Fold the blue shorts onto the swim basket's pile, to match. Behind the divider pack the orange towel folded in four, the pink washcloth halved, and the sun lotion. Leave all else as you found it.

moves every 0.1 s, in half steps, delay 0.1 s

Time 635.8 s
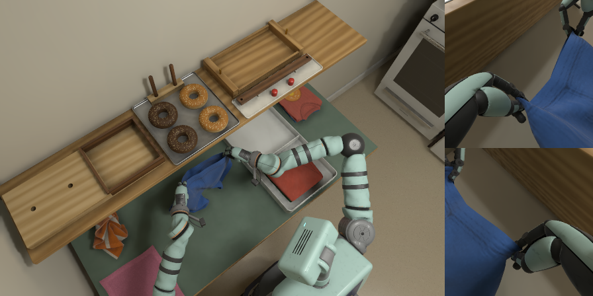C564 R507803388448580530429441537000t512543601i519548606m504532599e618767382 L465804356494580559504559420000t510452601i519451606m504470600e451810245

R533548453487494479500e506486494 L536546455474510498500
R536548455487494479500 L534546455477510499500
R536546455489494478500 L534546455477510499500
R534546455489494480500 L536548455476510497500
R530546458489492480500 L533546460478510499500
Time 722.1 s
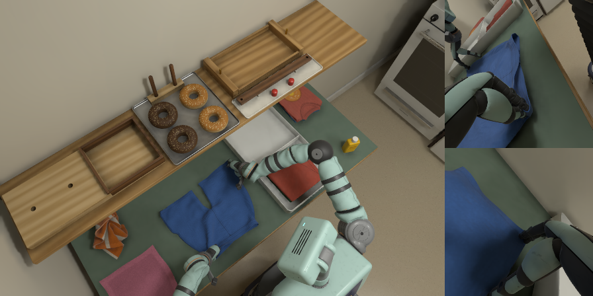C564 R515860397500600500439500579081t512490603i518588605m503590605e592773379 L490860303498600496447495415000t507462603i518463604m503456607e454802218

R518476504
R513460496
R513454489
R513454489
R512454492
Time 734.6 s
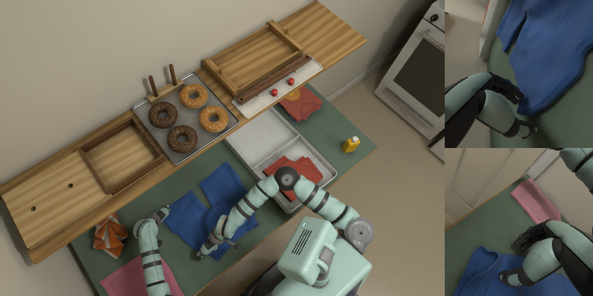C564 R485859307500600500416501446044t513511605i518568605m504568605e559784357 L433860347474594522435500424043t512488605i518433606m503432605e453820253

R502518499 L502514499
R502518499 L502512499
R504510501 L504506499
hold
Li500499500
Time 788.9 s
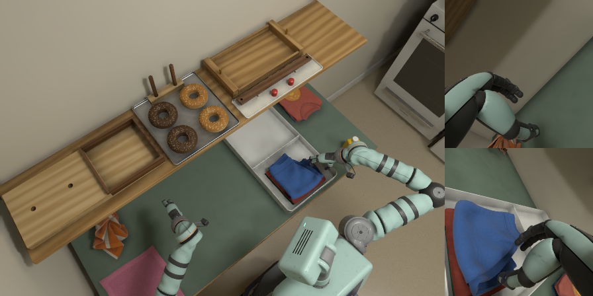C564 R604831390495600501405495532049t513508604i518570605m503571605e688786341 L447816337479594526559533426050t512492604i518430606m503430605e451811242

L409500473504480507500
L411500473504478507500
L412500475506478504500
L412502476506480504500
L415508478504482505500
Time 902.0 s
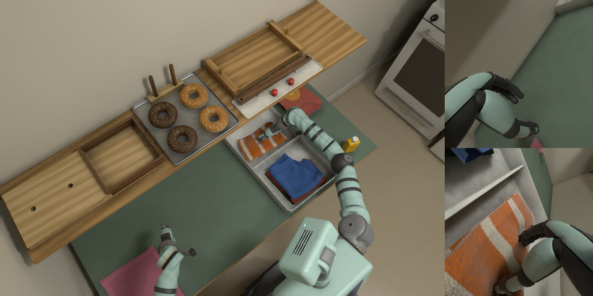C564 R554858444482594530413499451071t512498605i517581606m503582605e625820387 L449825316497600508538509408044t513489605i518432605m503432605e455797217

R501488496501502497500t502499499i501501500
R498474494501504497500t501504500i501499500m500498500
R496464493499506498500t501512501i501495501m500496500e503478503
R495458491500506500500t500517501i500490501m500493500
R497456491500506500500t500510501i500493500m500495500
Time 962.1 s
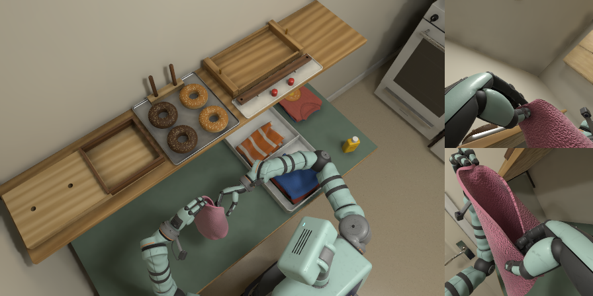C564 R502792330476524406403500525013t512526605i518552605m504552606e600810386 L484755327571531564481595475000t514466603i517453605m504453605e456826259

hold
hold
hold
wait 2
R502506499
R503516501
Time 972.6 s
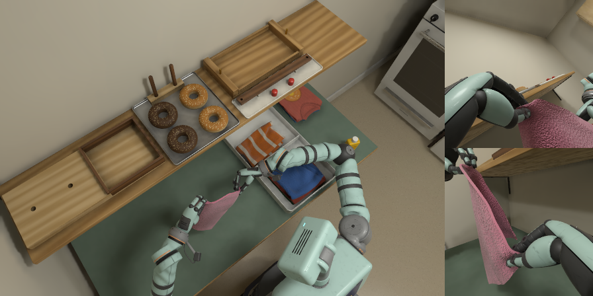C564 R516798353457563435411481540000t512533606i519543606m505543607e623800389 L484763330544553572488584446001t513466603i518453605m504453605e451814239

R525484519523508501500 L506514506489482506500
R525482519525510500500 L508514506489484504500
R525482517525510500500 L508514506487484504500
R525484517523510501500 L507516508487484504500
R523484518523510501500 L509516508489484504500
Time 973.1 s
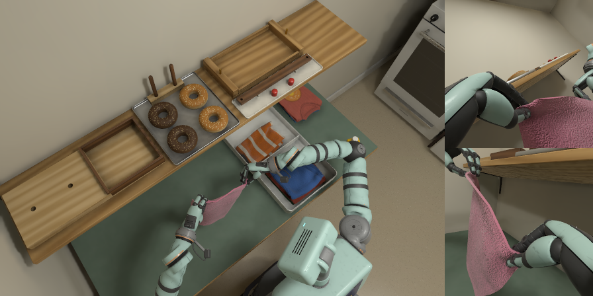C564 R522794360452576456415471543000t512533606i519543606m505543607e630793388 L485768333530563571494576435001t513467603i518453605m504453605e451804233

R523482518525510500500 L509516510489482506500
R520480516523510501500 L511518509487484506500
R520482515523510501500 L511516509487484504500
R520482515525510500500 L511516509489482504500
R520480515525510498500 L512518511489484504500
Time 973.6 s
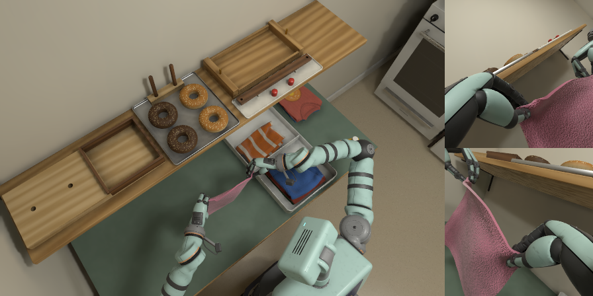C564 R527790366448583479419460543000t512533606i519543606m505543607e636788386 L487774336516572567502568427001t513467603i518454605m504453605e451796232

R520480515523510499500 L512518511487484504500
R519482513523510501500 L514518510487484504500
R517482513523510501500 L515518512489484506500
R517480513523508501500 L515518512489484506500
R515482512525508500500 L515518514487482504500
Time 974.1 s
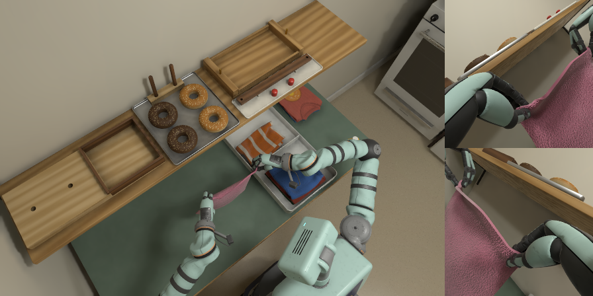C564 R531786371447585503423450540000t512533606i519543606m505543607e639784385 L490781339504580560511559420001t513467603i518454605m504453605e451792240

R514484510523510501500 L515516512489484504500
R510488505513506502500 L508508506495492504500
R504492501504502501500
hold
hold
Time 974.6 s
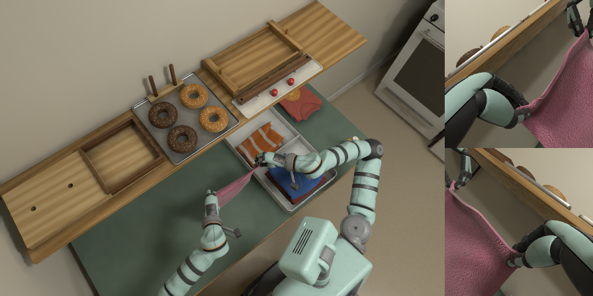C564 R533784373447583515425446538000t512533606i519543606m505543607e640783384 L491784341498583556516555418001t513467603i518454605m504453605e451789246

R501498497
hold
hold
hold
hold
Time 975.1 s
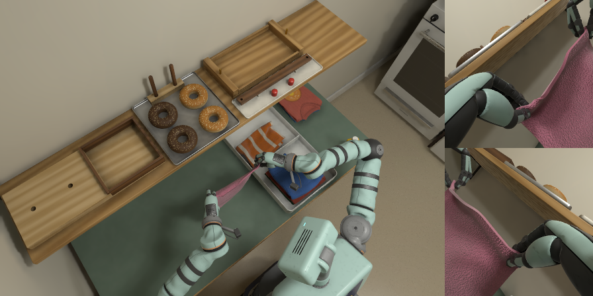C564 R533784373447583515425446538000t512533606i519543606m505543607e640783384 L491784341498583556516555418001t513467603i518454605m504453605e451789246

hold
hold
hold
hold
hold
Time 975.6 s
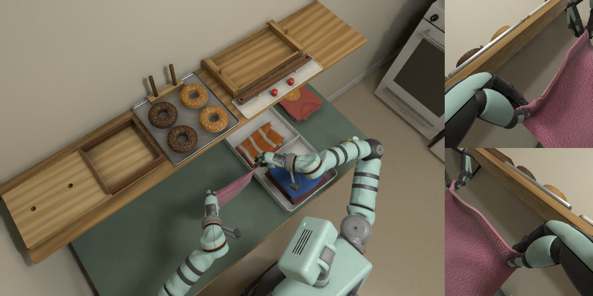C564 R533784373447583515425446538000t512533606i519543606m505543607e640783384 L491784341498583556516555418001t513467603i518454605m504453605e451789246

hold
hold
hold
hold
hold
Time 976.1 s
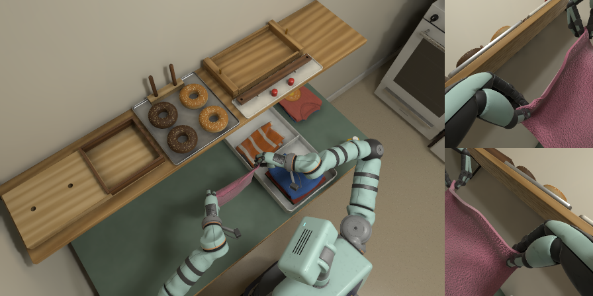C564 R533784373447583515425446538000t512533606i519543606m505543607e640783384 L491784341498583556516555418001t513467603i518454605m504453605e451789246

hold
hold
hold
hold
hold
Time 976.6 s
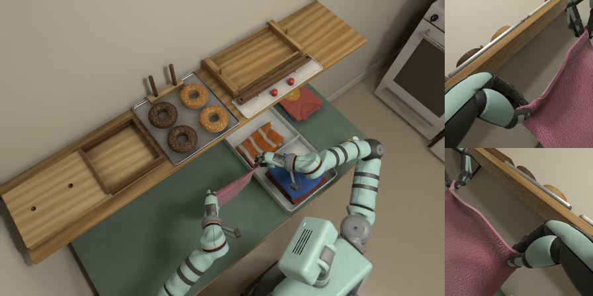C564 R533784373447583515425446538000t512533606i519543606m505543607e640783384 L491784341498583556516555418001t513467603i518454605m504453605e451789246

hold
hold
hold
hold
hold
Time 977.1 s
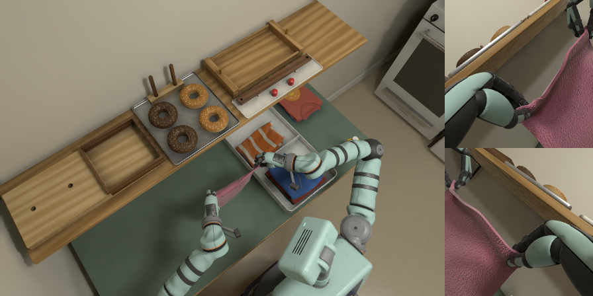C564 R533784373447583515425446538000t512533606i519543606m505543607e640783384 L491784341498583556516555418001t513467603i518454605m504453605e451789246

hold
hold
hold
hold
B501494500
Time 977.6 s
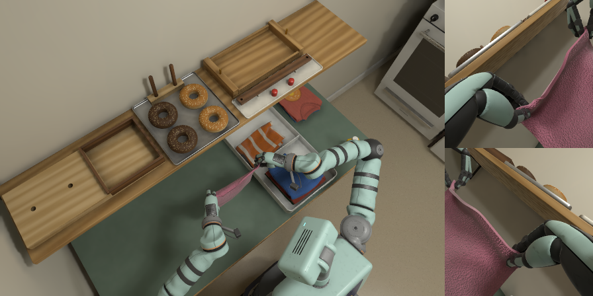C564 R533784373447583515425446538000t512533606i519543606m505543607e640783384 L491784341498583556516555418001t513467603i518454605m504453605e451789246

B502485500
L508498504498498501500 B504474500
B505464500
L511496507 B506455501
B507447501
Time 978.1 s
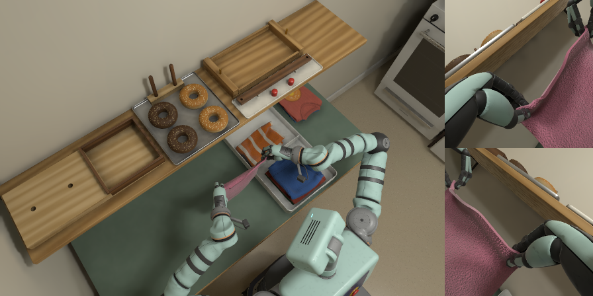C564 R544784384447584515425446538000t512533606i519543606m505543607e652783395 L502784353497583555517555418001t513467603i518454605m504453605e463789258

B508441500
B509438500
B509436500
B509436500
B509438500
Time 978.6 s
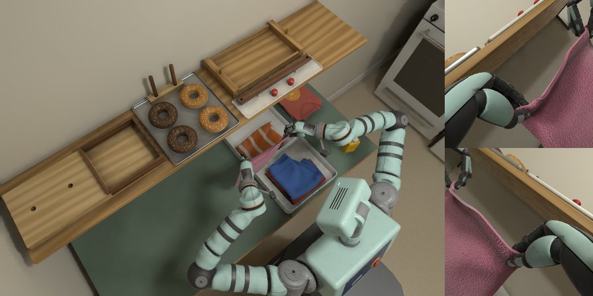C564 R568784409447583515425446538000t512533606i519543606m505543607e675783420 L527784377497583555517555418001t513467603i518454605m504453605e487789282

B508442501
B507446501
B507454500
B506462500
B504472500
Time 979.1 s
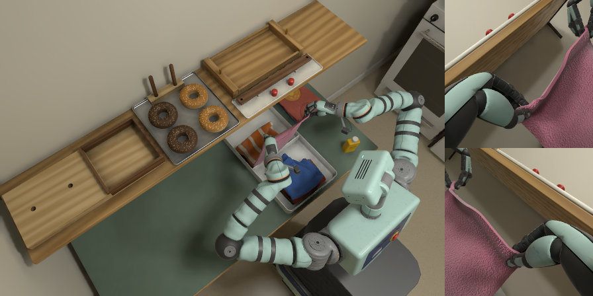C564 R589784430447583514425446538000t512533606i519543606m505543607e694783441 L547784398497584555517555418001t513467603i518454605m504453605e507789302

B502483500
B501493500
hold
hold
hold
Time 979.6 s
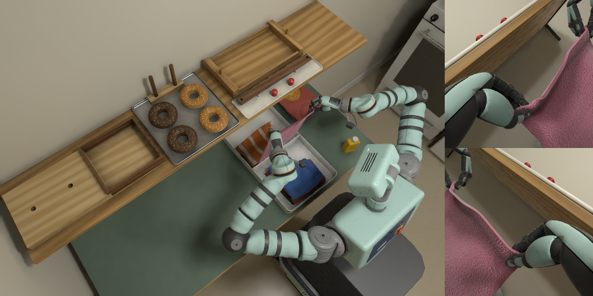C564 R591784432447583515425446538000t512533606i519543606m505543607e698783444 L549784400497583555517555418001t513467603i518454605m504453605e510789305

hold
hold
hold
hold
hold
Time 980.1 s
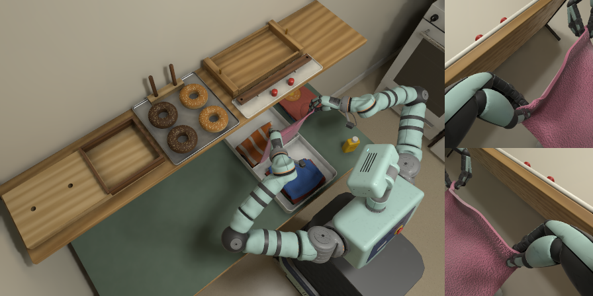C564 R591784432447583515425446538000t512533606i519543606m505543607e698783444 L550784401497583555517555418001t513467603i518454605m504453605e510789305

hold
hold
hold
hold
hold
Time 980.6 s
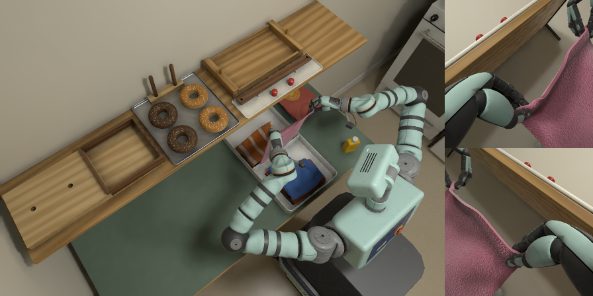C564 R591784432447583515425446538000t512533606i519543606m505543607e698783444 L550784401497583555517555418001t513467603i518454605m504453605e510789305

hold
hold
hold
hold
hold
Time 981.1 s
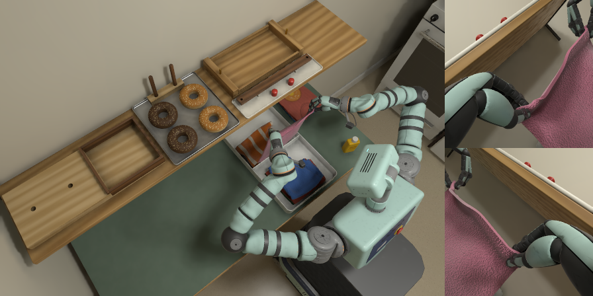C564 R591784432447583515425446538000t512533606i519543606m505543607e698783444 L549784401497583555517555418001t513467603i518454605m504453605e510789305

hold
hold
hold
hold
hold
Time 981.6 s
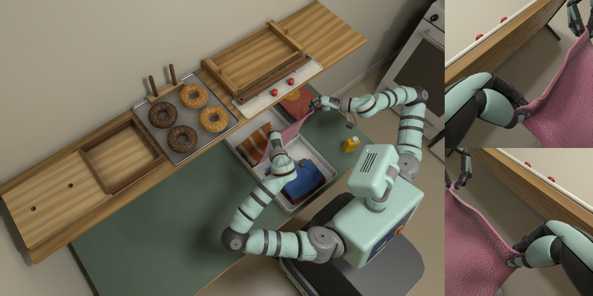C564 R591784432447583515425446538000t512533606i519543606m505543607e698783444 L549784401497583555517555418001t513467603i518454605m504453605e510789305

hold
hold
hold
hold
hold
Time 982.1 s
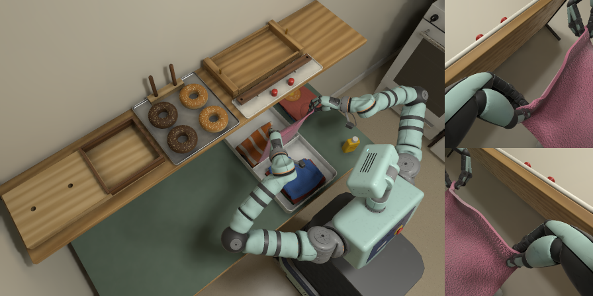C564 R591784432447583515425446538000t512533606i519543606m505543607e698783444 L549784401497583555517555418001t513467603i518454605m504453605e510789305

hold
hold
hold
hold
R490508516503506501500 L490506516503496501500
R477516533505512503500 L478516535504490501500
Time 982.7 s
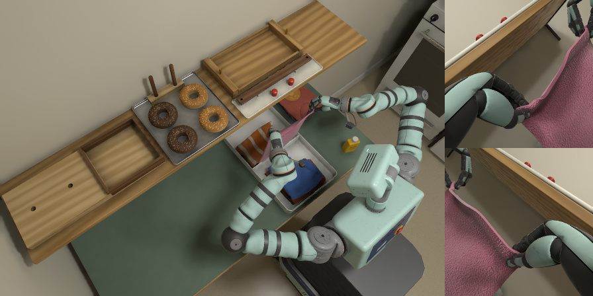C564 R591784433447583515425445538000t512533606i519543606m505543607e698783444 L549784401497583555517555418001t513467603i518454605m504453605e510789305

R471520541504514501500 L472520543502488499500
R470516542503512501500 L470516542503490501500
R471514539501510502500 L471514539503492501500
R472512537503508501500 L472514537503490501500
R472514537503508501500 L473514539503490501500
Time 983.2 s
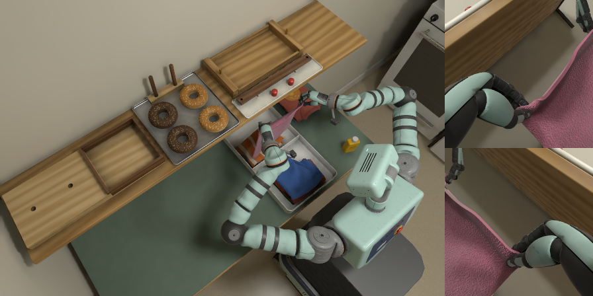C564 R581790446448582523431444545000t512533606i519543606m505543607e688788447 L540790414491582556526557422001t513467603i518454605m504453605e510796314

R473514539501510502500 L473512539503492501500
R472510537501508502500 L474510536503492501500
R473508534501506502500 L476508535500492500500
R475506533501506502500 L475504533500494500500
R477504533503506501500 L475504533501494502500
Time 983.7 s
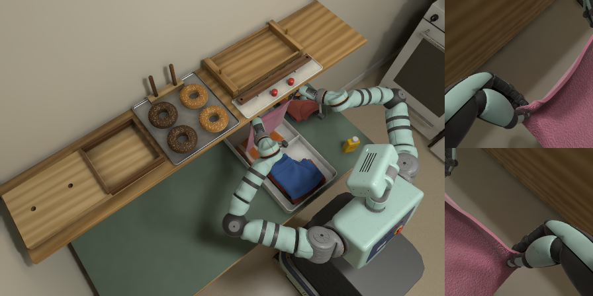C564 R573794456449582527435443550000t512533606i519543606m505543607e681793449 L531793425487582556531557424001t512467603i518454605m504453605e512800321

R477504531502506499500 L477506533500494500500
R477504531500506500500 L477504531502494499500
R481502525501506502500 L480502523
R487500517 L489500516501496502500
R492500513 L490500514
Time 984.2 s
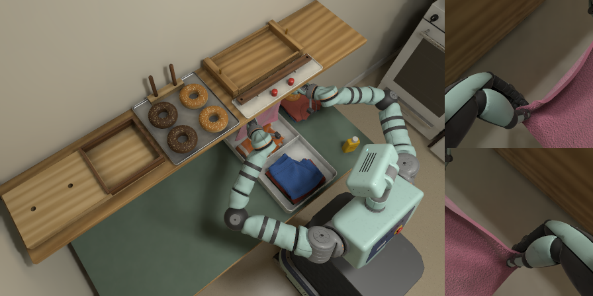C564 R567795464450582530437443553000t512533606i519543606m505543607e674795449 L525795433484582555534557426001t512467603i518454605m504453605e513801327

R493500511500502500500 L491500511500498500500
R496498508 L496498506
R498496501
R501496497 L501496497
hold
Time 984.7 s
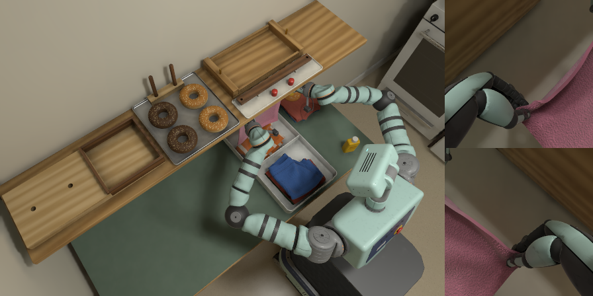C564 R565796466451582530437443553000t512533606i519543606m505543607e673795449 L524796435484582555535557426001t512467603i518454605m504453605e514802329

hold
hold
hold
hold
hold
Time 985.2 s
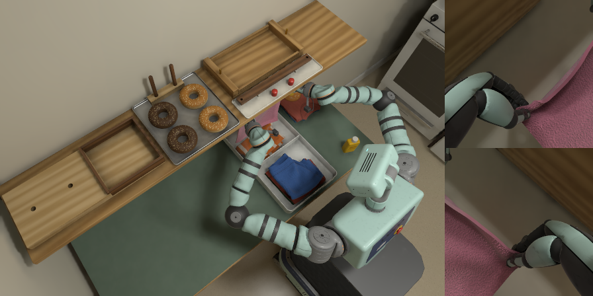C564 R565796466451582530438443553000t512533606i519543606m505543607e673795449 L524796435484582555535557426001t512467603i518454605m504453605e514802329

hold
hold
hold
hold
hold
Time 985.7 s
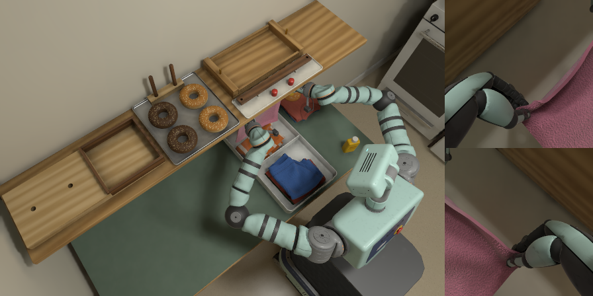C564 R565796466451582530438443553000t512533606i519543606m505543607e673795449 L524796435484582555535557426001t512467603i518454605m504453605e514802329

hold
hold
hold
hold
hold
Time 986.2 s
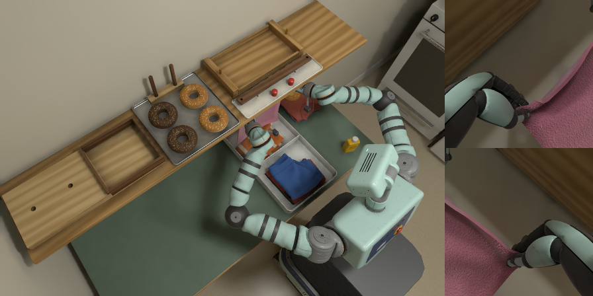C564 R565796466451582530438443553000t512533606i519543606m505543607e673795449 L524796435484582555535557426001t512467603i518454605m504453605e514802329

R495514510502502499500 L494514508
R485530520 L485532520500498500500
R485530520e487516500 L484530520
R490520516 L489520516
R493514511 L491516511
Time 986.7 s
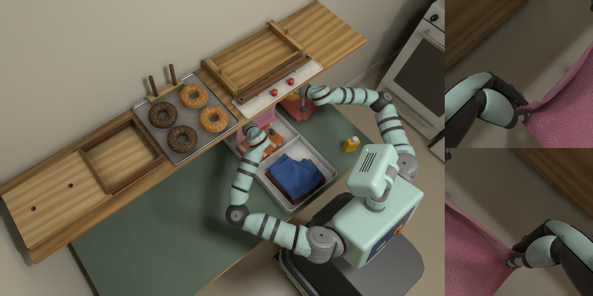C564 R562802471451582531438443553000t512533606i519543606m505543607e671798449 L520802439483582555536557426001t512467603i518454605m504453605e515805331

R493514511 L492514509
R490514514 L490512514
R487514517 L487512517
R487514519 L487514517
R487512519 L487514517
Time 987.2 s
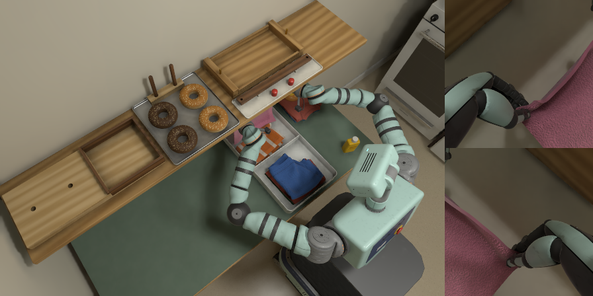C564 R558807475451582531438443553000t512533606i519543606m505543607e667801448 L517807444483582555536557426001t512467603i518454605m504453605e516808333

R487512519 L487512517
R487512517 L487510517
R489512516 L487512517
R489514516 L487512517
R489516516 L489514516
